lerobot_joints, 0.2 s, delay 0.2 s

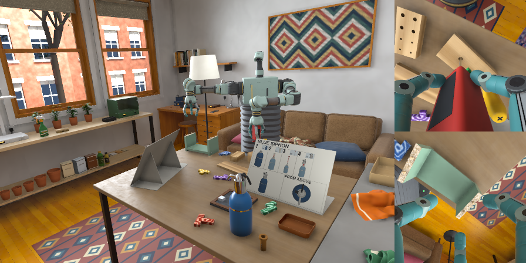R joints 95 103 -79 114 -133 133 -104, 245 -550 319, 0 0 -100, -40 -92 0, 70, tips 0 -43 146, 37 21 147, -37 22 147. L joints 82 -1 -88 73 -131 110 146, 491 -77 192, -4 -1 -100, -31 95 0, 38, tips 0 24 144, 18 -21 144, -30 -3 144. Torso joints 413. Base. Camera 2209 -263 705, -96 -12 -26, -11 99 -7
{"right_j1.pos": 95.2, "right_j2.pos": 103.0, "right_j3.pos": -79.5, "right_j4.pos": 114.2, "right_j5.pos": -133.3, "right_j6.pos": 133.1, "right_j7.pos": -103.9, "right_grip.pos": 49, "right_thumb_x.pos": 0.0, "right_thumb_y.pos": -42.9, "right_thumb_z.pos": 146.4, "right_index_x.pos": 37.1, "right_index_y.pos": 21.4, "right_index_z.pos": 146.6, "right_middle_x.pos": -37.3, "right_middle_y.pos": 21.5, "right_middle_z.pos": 146.6, "left_j1.pos": 82.1, "left_j2.pos": -1.0, "left_j3.pos": -87.9, "left_j4.pos": 72.8, "left_j5.pos": -131.1, "left_j6.pos": 109.8, "left_j7.pos": 146.1, "left_grip.pos": 27, "left_thumb_x.pos": 0.0, "left_thumb_y.pos": 23.6, "left_thumb_z.pos": 144.3, "left_index_x.pos": 18.0, "left_index_y.pos": -21.1, "left_index_z.pos": 144.5, "left_middle_x.pos": -29.6, "left_middle_y.pos": -2.5, "left_middle_z.pos": 144.2, "t1.pos": 413.1, "forward.pos": 0.0, "left.pos": 0.0, "turn_left.pos": 0.0}

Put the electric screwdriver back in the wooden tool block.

{"right_j1.pos": 95.2, "right_j2.pos": 103.0, "right_j3.pos": -79.5, "right_j4.pos": 114.2, "right_j5.pos": -133.3, "right_j6.pos": 133.2, "right_j7.pos": -103.9, "right_grip.pos": 49, "right_thumb_x.pos": 0.0, "right_thumb_y.pos": -43.0, "right_thumb_z.pos": 146.3, "right_index_x.pos": 36.8, "right_index_y.pos": 21.0, "right_index_z.pos": 146.4, "right_middle_x.pos": -36.9, "right_middle_y.pos": 21.3, "right_middle_z.pos": 146.4, "left_j1.pos": 77.5, "left_j2.pos": -1.6, "left_j3.pos": -89.2, "left_j4.pos": 70.6, "left_j5.pos": -133.0, "left_j6.pos": 105.9, "left_j7.pos": 146.6, "left_grip.pos": 16, "left_thumb_x.pos": 0.0, "left_thumb_y.pos": -12.5, "left_thumb_z.pos": 120.2, "left_index_x.pos": -22.0, "left_index_y.pos": 9.0, "left_index_z.pos": 104.5, "left_middle_x.pos": 21.4, "left_middle_y.pos": 14.5, "left_middle_z.pos": 101.2, "t1.pos": 413.1, "forward.pos": 0.2, "left.pos": 0.1, "turn_left.pos": 0.0}
